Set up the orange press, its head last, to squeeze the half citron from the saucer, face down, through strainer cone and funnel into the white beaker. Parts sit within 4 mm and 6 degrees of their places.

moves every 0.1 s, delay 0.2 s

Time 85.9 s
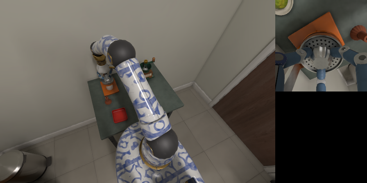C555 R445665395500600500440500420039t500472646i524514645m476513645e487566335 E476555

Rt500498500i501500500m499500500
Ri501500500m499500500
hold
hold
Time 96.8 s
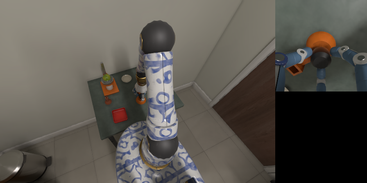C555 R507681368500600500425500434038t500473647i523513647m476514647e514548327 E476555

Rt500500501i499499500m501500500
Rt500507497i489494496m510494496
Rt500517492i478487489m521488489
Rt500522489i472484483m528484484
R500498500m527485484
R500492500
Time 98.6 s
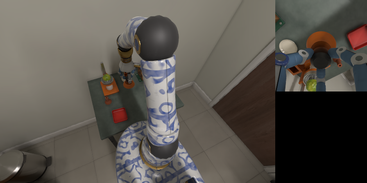C555 R484641377501600500431500427031t500476646i520511646m479512645e511538312 E476555

R464468514501496501500
R462470515500496500500
R460474517500497500500
R457481517500497501500
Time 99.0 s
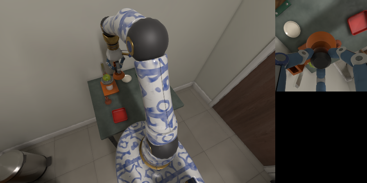C555 R469626383501600500436500423031t500476646i520511646m479512645e506540314 E476555

R458488516501497501500
R466496514
R476501510501499501500
R488501505
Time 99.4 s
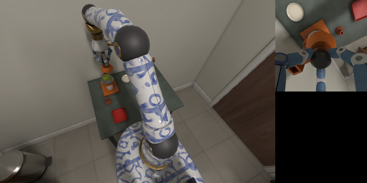C555 R450620390501600500439500420031t500476646i520511646m479512645e497549323 E476555

hold
hold
hold
R500499500
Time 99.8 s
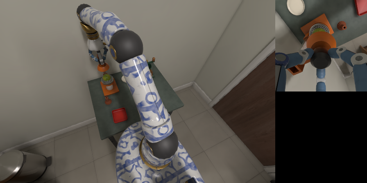C555 R446620392500600500440500420031t500476646i520511646m479512645e493553326 E476555

R499501502
R497504505501499500500
R497506506501498500500
R498506504
R500505501
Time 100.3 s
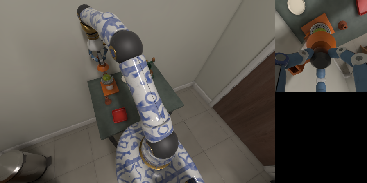C555 R445621393500600501441501420031t500476646i520511646m479512645e492554327 E476555

R500505500500500501500
R500506500
R501506500
R501507500e497500498
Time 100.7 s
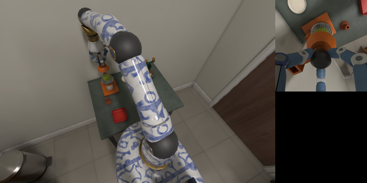C555 R444624394500600501441500419031t500476646i520511646m479512645e492555328 E476555

R500509501
R499507500
R500502500
hold
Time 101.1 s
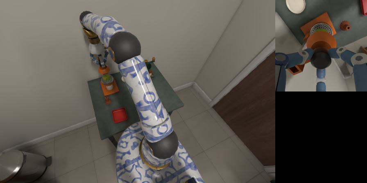C555 R445628394500600500441500419031t500477645i520511646m479512645e491555328 E476555

hold
R500508500
R500518500
R500524500
